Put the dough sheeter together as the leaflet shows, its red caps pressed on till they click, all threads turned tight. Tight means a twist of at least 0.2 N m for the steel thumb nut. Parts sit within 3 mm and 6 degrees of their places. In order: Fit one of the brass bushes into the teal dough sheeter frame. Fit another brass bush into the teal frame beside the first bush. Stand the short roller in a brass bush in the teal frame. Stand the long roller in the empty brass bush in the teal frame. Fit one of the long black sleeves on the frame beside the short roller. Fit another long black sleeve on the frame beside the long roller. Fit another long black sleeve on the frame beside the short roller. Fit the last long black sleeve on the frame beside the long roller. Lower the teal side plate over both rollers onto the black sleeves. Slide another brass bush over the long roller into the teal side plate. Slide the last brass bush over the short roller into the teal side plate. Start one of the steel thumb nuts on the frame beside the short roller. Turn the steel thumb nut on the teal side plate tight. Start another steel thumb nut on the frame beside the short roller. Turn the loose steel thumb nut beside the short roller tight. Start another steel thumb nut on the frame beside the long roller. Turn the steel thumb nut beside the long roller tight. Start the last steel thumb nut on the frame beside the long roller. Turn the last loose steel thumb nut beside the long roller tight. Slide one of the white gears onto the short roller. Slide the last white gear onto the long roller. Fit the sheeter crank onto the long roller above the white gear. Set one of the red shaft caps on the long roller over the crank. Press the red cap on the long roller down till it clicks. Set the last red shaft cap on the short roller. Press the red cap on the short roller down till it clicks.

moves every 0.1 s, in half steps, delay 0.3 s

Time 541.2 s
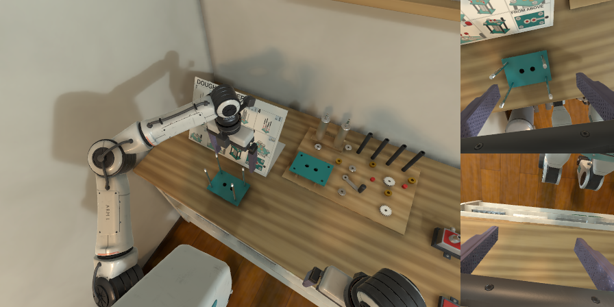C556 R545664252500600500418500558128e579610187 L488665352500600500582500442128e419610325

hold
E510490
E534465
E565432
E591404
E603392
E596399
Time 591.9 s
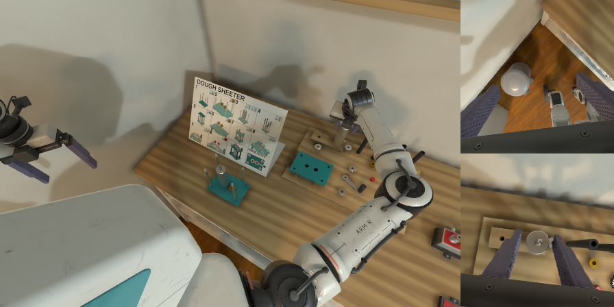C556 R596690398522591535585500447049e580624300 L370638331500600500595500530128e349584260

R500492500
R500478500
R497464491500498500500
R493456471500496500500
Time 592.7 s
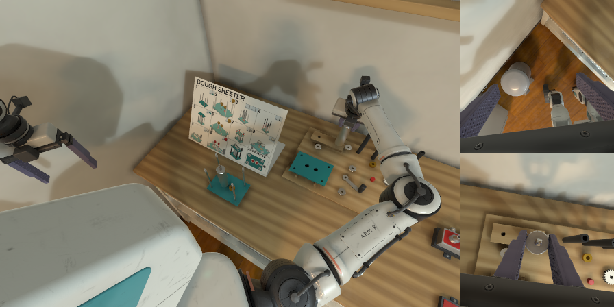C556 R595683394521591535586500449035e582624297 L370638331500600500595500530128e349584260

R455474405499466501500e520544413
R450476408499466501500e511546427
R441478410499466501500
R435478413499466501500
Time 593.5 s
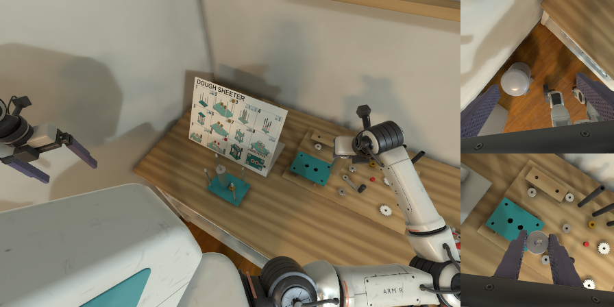C556 R573670351502591541600499496035e591641258 L370638331500600500595500530128e349584260

R399486450499466501500e500504500
R394486459499466501500e502494517
R391490471499464501500e505484531
R389494483499464501500e504474548
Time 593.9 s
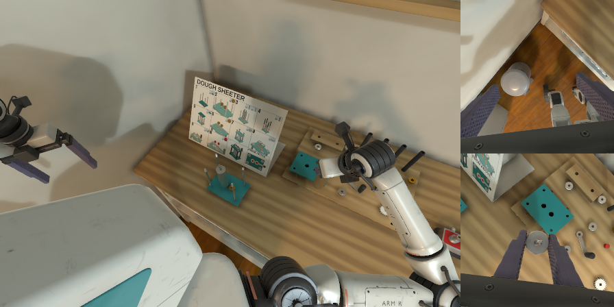C556 R553667338492591540598499521035e591644255 L370638331500600500595500530128e349584260

R386496494499466501500e503466565
R385498503500466500500
R388504512500464500500
R390508520500464503500
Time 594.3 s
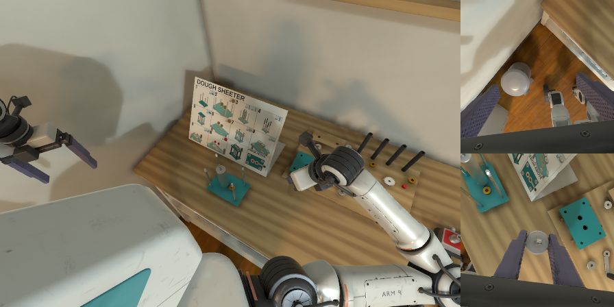C556 R532666334483592537590500543035e591640261 L370638331500600500595500530128e349584260

R394512527500466503500
R395516534501466501500
R400524539500468500500
R405534542499470501500
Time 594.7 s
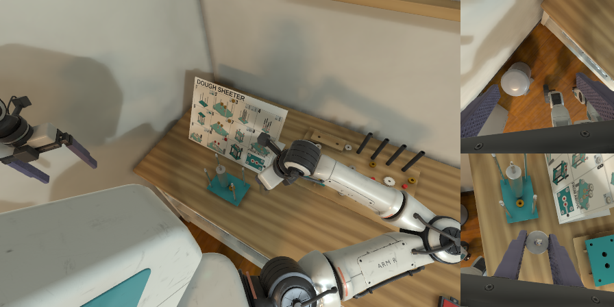C556 R508667337474592531576500565035e589629280 L370638331500600500595500530128e350584260

R422542540500476503500e451472568
R445546532501484501500e463488548
R468540521501492501500e478500529
R486532508
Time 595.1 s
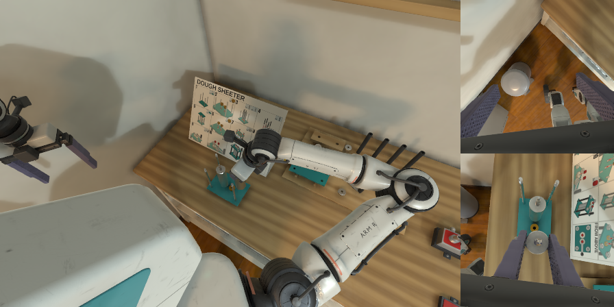C556 R487674346468592523559500581035e579619300 L370638331500600500595500530128e349584260

R497520503500498500500
hold
R499500501
hold
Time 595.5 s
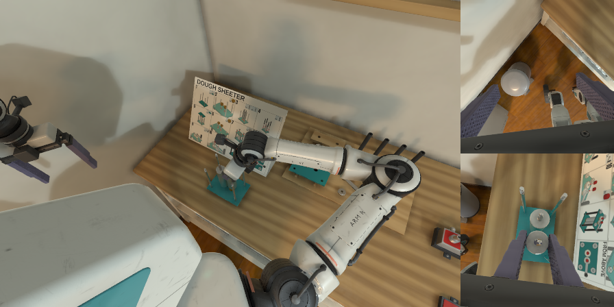C556 R481683349466591522554500584035e574618307 L370638331500600500595500530128e349584260

R500498500
R499500501
R496504504501502501500
R493508504
R494510503
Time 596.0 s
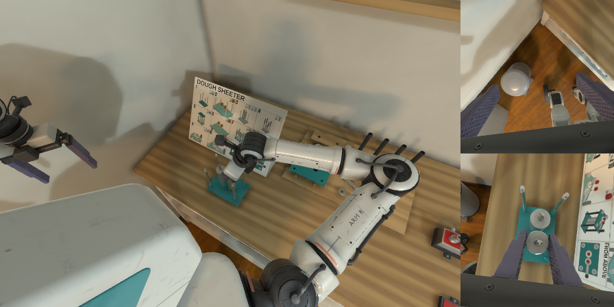C556 R480683350466592521554500584035e573618308 L370638331500600500595500530128e349584260

R499510501
R500508500
R500508500
R500512500
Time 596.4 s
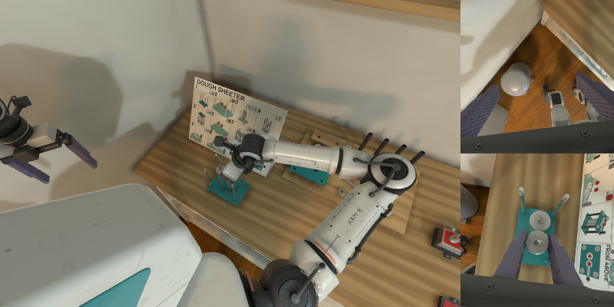C556 R479685350466591522554500584035e573619309 L370638331500600500595500530128e349584260

R500512500
R500510500
R501506499
hold
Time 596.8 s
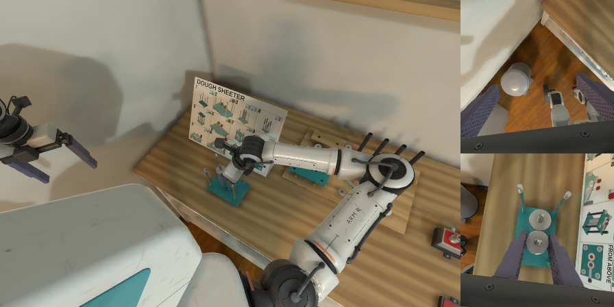C556 R479689351466591522554500584035e572620309 L370638331500600500595500530128e349584260

hold
hold
R500500500500500500510
R500500500500500500507
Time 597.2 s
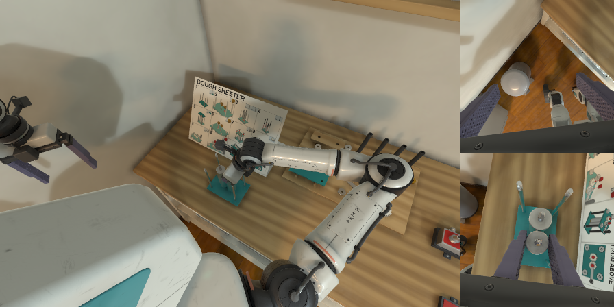C556 R479690351466591522554500584035e573620309 L370638331500600500595500530128e349584260

hold
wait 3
R499494499
R500480500
R500462500
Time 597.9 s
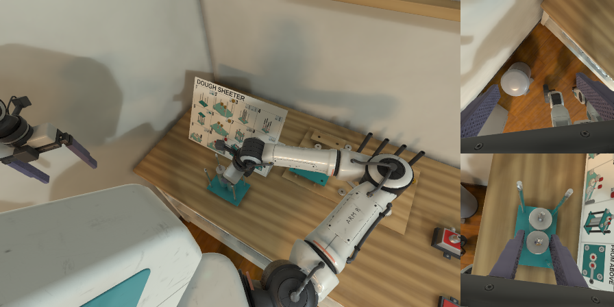C556 R479690351466591522554500584042e573620309 L370638331500600500595500530128e349584260

R501446501
R517434498500504500500
R544428497500510500500
R571436497500518500500
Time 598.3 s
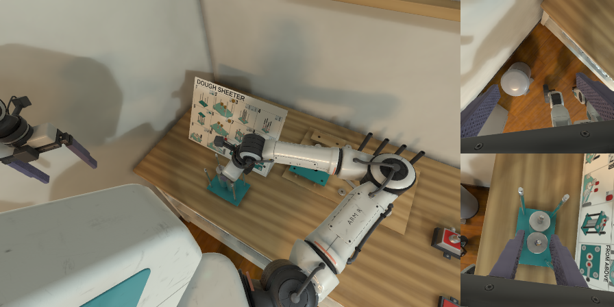C556 R479682351466591522554500584042e573618308 L370638331500600500595500530128e349584260

R588452497497524500500
R599468501497526500500
R603478505500528500500
R604486507501530499500
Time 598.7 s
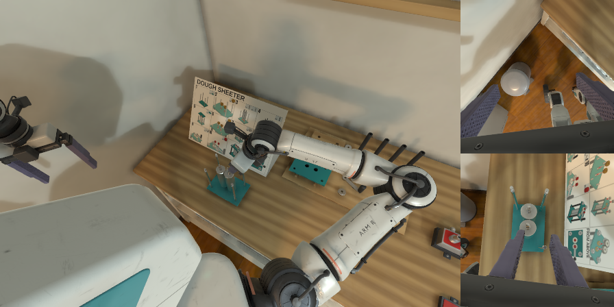C556 R491669350468591526563500578042e578618301 L370638331500600500595500530128e349584260

R606492511500530497500
R607496515499528499500
R606498517499528499500e512530454
R605502519499530499500e508530462
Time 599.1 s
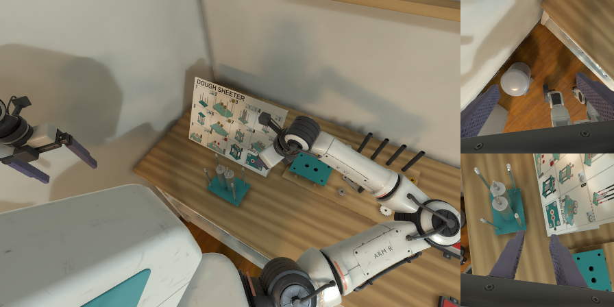C556 R517664351475591533580500560042e588627283 L370638331500600500595500530128e349584260

R604504524499530499500e505524470
R604506526500528497500
R604508526501528499500
R604508529501530499500
